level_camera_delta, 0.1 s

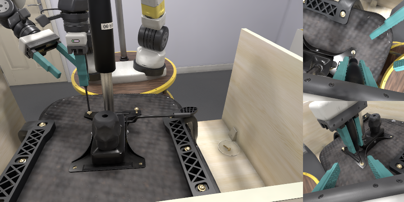R -276 277 606, 73 57 -38, -46 0 -89, 74. L -210 291 555, -5 100 -6, -19 5 98, 27. Camera 645, -1 56 83, 100 2 0

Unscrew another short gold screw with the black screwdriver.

R500500500 L501502499503446503473
